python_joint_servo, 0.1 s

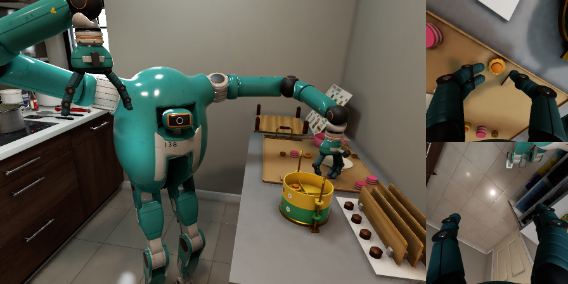R joints 109 95 -56 119 129 -113 -31, 288 -301 357, 0 0 -100, 0 100 0, 126, tips 0 -75 146, 12 74 147, -12 74 147. L joints 71 80 -69 83 -85 79 -87, 486 443 52, 0 0 -100, -28 -96 0, 43, tips 0 30 146, 12 -29 147, -12 -29 147. Torso joints 481. Base. Camera 984 -420 519, -77 52 -36, 55 83 3
right.servo_j([1.899, 1.659, -0.975, 2.075, 2.243, -1.965, -0.542])
right.gripper.move(0.126)
right.move_thumb(0.000, -0.075, 0.146)
right.move_index(0.012, 0.074, 0.147)
right.move_middle(-0.012, 0.074, 0.147)
left.servo_j([1.246, 1.390, -1.207, 1.452, -1.492, 1.383, -1.515])
left.gripper.move(0.043)
left.move_thumb(0.000, 0.030, 0.146)
left.move_index(0.012, -0.029, 0.147)
left.move_middle(-0.012, -0.029, 0.147)
torso.move(0.481)
base.move(0.000, 0.000, 0.000)

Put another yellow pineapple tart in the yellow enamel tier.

left.servo_j([1.211, 1.375, -1.216, 1.450, -1.508, 1.341, -1.511])
left.move_thumb(0.000, 0.031, 0.146)
left.move_index(0.012, -0.030, 0.147)
